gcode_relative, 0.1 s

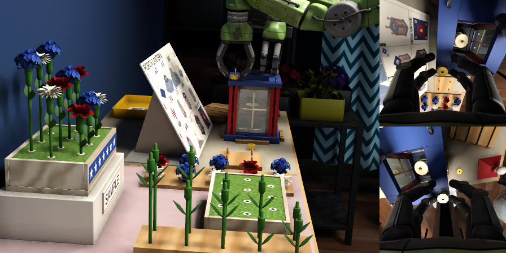R 521 -63 202, 7 -2 -100, -14 -99 1, 25, tips 18 -20 146, 18 21 146, -18 20 147, -18 -20 147. L 628 43 206, 0 -7 -100, -100 -5 0, 30, tips 19 23 147, 18 -23 147, -18 -23 147, -18 23 147. Base. Camera 608 1901 537, 8 -96 -26, -100 -9 3

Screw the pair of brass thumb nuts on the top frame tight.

T1 G91 G1 X0.4 Y0.6 Z-0.1 A0.0 B0.0 C0.0 S18.0
T1 M100 (thumb) 0.0 1.5 0.0
T1 M100 (index) 0.0 -2.1 0.0
T1 M100 (middle) 0.0 -1.9 0.0
T1 M100 (ring) 0.0 1.1 0.0
T2 G91 G1 X0.2 Y0.0 Z-0.4 A0.0 B0.1 C0.9 S20.1
T2 M100 (thumb) 0.0 -1.3 0.0
T2 M100 (index) 0.0 1.2 0.0
T2 M100 (middle) 0.0 1.2 0.0
T2 M100 (ring) 0.0 -1.2 0.0
